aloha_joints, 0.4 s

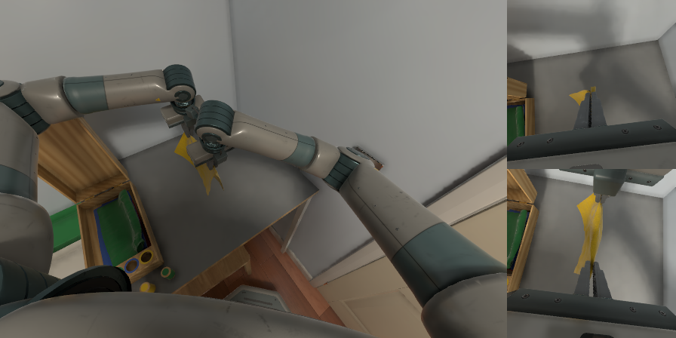R joints 64 -6 -72 105 48 -101 50, 499 219 185, 28 27 -92, 71 -71 0, 8. L joints 85 52 -90 112 -117 93 -75, 632 352 186, 28 27 -92, 70 -71 1, 3. Torso joints 905. Base. Head 10 52. Camera 130 16 676, 60 10 -79, 17 -98 0
[1.481, 0.903, -1.578, 1.956, -2.046, 1.623, -1.303, 0.02, 1.115, -0.101, -1.258, 1.826, 0.843, -1.763, 0.875, 0.06, 0.905, 0.000, 0.000, 0.000, 0.174, 0.907]

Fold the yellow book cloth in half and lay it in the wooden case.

[1.482, 0.908, -1.578, 1.965, -2.042, 1.628, -1.299, 0.04, 1.128, -0.099, -1.269, 1.832, 0.862, -1.755, 0.893, 0.03, 0.904, 0.000, 0.000, 0.000, 0.172, 0.907]
